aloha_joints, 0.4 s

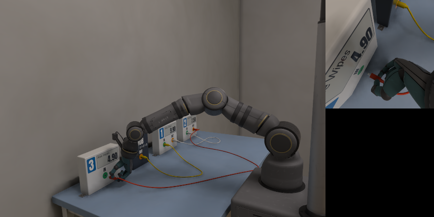R joints -4 57 36 66 142 -48 -29, 616 258 39, 40 67 -63, -4 -67 -74, 3, tips 16 27 91, 16 47 92, 5 38 54. Torso joints 537. Base. Camera -90 924 489, 56 -81 -18, -83 -56 -5
[-0.062, 0.988, 0.621, 1.153, 2.471, -0.846, -0.514, 0.03, 0.016, 0.027, 0.091, 0.016, 0.047, 0.092, 0.005, 0.038, 0.054, 0.537, 0.000, 0.000, 0.000]

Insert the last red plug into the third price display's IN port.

[-0.083, 1.053, 0.627, 1.029, 2.471, -0.895, -0.559, 0.00, 0.016, 0.031, 0.089, 0.016, 0.043, 0.090, 0.005, 0.038, 0.054, 0.538, 0.000, 0.000, 0.000]
